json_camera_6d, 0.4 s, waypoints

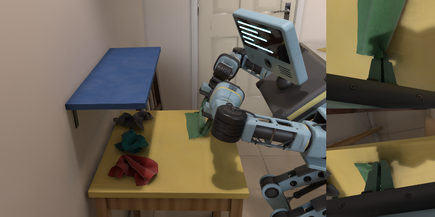R 195 0 1562, -39 82 42, 92 38 12, 4. L 181 100 1359, -39 82 42, 92 37 12, 2. Base. Camera 715, -5 -90 -44
{"right": {"position": [0.195, 0.000, 1.562], "rotation": [0.060, -0.431, 0.900, 0.917, 0.379, 0.120], "gripper": 0.004}, "left": {"position": [0.181, 0.100, 1.359], "rotation": [0.056, -0.437, 0.898, 0.919, 0.373, 0.125], "gripper": 0.002}, "base": [0.000, 0.000, 0.000]}

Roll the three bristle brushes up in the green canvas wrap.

{"right": {"position": [0.197, 0.001, 1.562], "rotation": [0.060, -0.432, 0.900, 0.918, 0.378, 0.121], "gripper": 0.004}, "left": {"position": [0.184, 0.101, 1.360], "rotation": [0.056, -0.437, 0.898, 0.919, 0.373, 0.124], "gripper": 0.003}, "base": [0.000, 0.000, -0.001]}
